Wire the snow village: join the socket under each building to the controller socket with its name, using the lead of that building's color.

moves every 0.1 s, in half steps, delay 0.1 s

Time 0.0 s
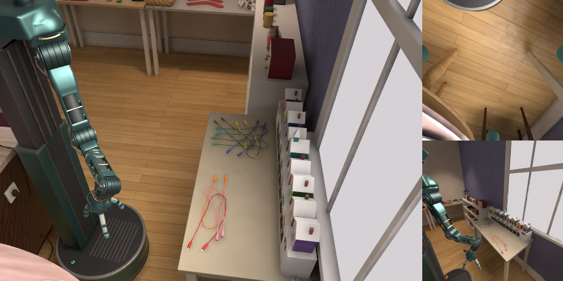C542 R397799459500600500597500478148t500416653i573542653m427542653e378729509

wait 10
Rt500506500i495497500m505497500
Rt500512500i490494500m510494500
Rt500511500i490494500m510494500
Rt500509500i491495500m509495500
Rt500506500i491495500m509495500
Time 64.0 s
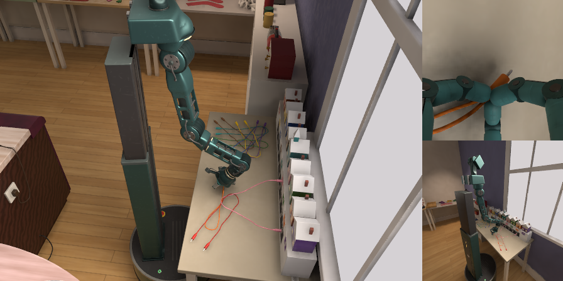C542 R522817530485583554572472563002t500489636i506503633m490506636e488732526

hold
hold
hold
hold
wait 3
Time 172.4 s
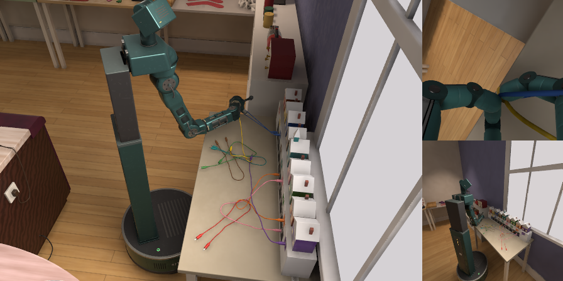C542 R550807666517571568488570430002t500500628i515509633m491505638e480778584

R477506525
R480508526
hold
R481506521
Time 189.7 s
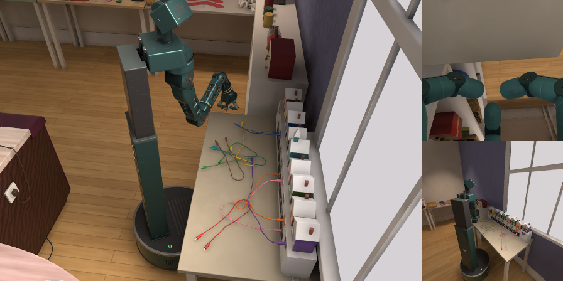C542 R535804668505590544426474562021t500481637i516509636m484509636e489776604

R498464505551560499500
R504464504550560502500
R511464504548560503500
R516466501549560504500
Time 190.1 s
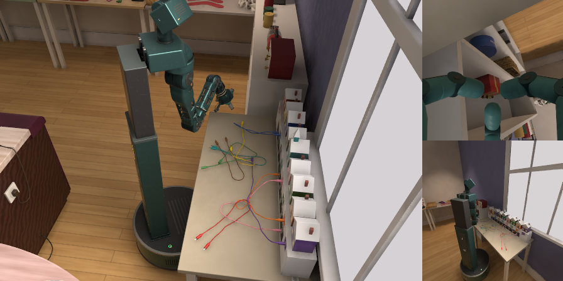C542 R536796670530570565456449574021t500481637i516509636m484509636e483780596

R520468499549560504500
R524472495550562506500
R526476494551562508500
R527482491549560509500
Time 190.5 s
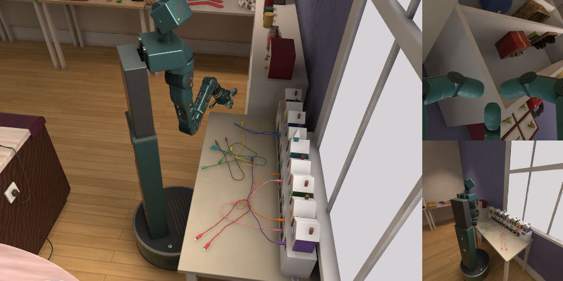C542 R541789669560545566493421561021t500481637i516509636m484509636e479781591

R529488490548560512500
R532494488549560513500
R531502487549560513500
R530510485550560515500
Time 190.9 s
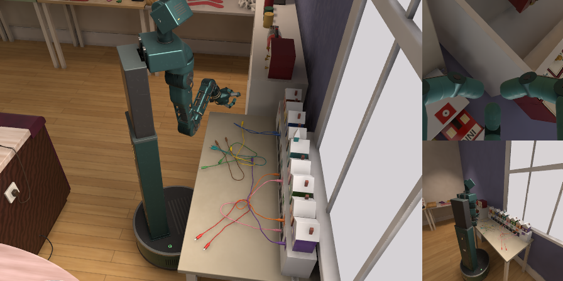C542 R547787667579533551517407532021t500481637i516509636m484509636e478781590

R529516486549558518500
R528524484547558519500
R524532486548558520500
R521540485549558522500
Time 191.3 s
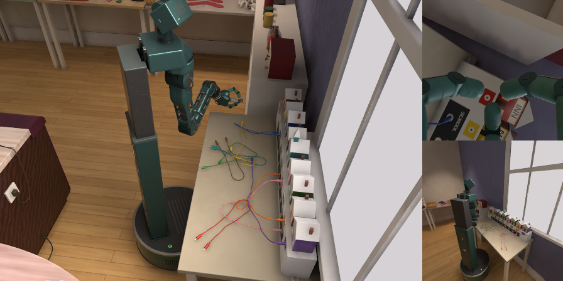C542 R554792663593530522534408483021t500481637i516509636m484509636e479781592

R518546487547558523500
R513554487547556526500
R509554487544552525500
R504536491529534517500
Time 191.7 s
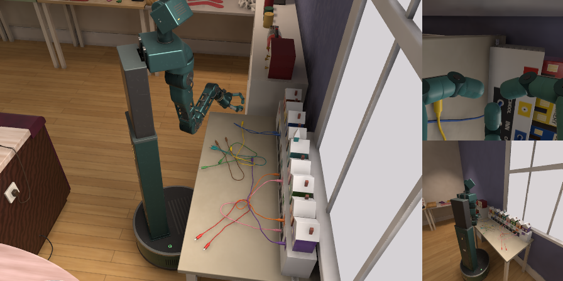C542 R557801660591541500534424445021t500481637i516509636m484509636e480781593

R500514496513514507500
hold
hold
R500526496516520510500
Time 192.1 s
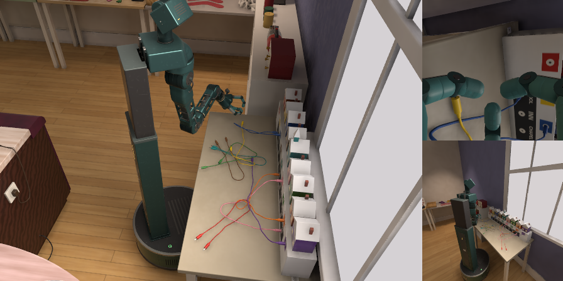C542 R557804659589546494532431435021t500481637i516509636m484509636e481780594

R501554493533540521500
R499562494540548527500
R497554495537542524500
R496544497530534521500
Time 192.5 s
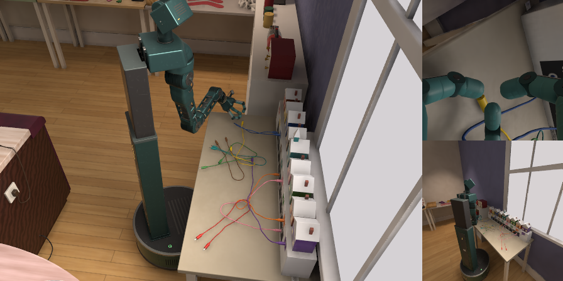C542 R556816657576562483519453413021t500481637i516509636m484509636e482780595

R496536493522524516500
R496524479513512509500
R494514461504500504500
R491504446500494500500
